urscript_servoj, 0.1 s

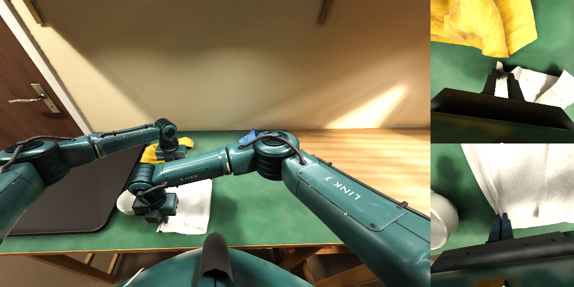R joints 80 -16 -105 78 -97 76 96, 325 167 813, 0 1 -100, 0 -100 -1, 2. L joints 76 30 -91 75 80 -79 -135, 540 173 813, 1 0 -100, -1 -100 0, 22. Torso joints 374. Base. Head 0 40. Camera 114 0 1312, 77 0 -64, 0 -100 0
servoj([1.3952, -0.2757, -1.8241, 1.3652, -1.6965, 1.3305, 1.6739]) # right
rq_move(250) # right
servoj([1.3300, 0.5308, -1.5959, 1.3063, 1.4010, -1.3721, -2.3534]) # left
rq_move(203) # left
set_torso([0.374])
set_base([0.000, 0.000, 0.0000])
set_head([0.0003, 0.6973])

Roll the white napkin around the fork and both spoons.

servoj([1.3920, -0.2759, -1.8264, 1.3614, -1.6960, 1.3292, 1.6711]) # right
rq_move(255) # right
servoj([1.3260, 0.5208, -1.5962, 1.2887, 1.4070, -1.3748, -2.3621]) # left
rq_move(215) # left
set_base([0.000, 0.000, -0.0001])
